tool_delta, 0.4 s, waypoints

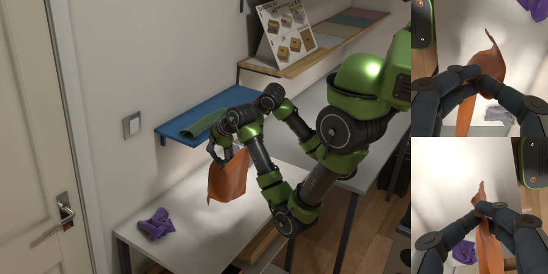R 180 790 1336, -3 100 4, 67 5 -74, 0, tips 0 -5 146, 12 5 147, -12 7 147. L 59 790 1200, -1 99 13, -82 -8 57, 0, tips 0 7 143, 12 -7 145, -12 -6 145. Camera 1093, 1 50 87, 100 -1 0

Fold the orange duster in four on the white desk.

R499499497t500513494i500490495m500489495 L500499508500497499500t500495498i500504498m500504499
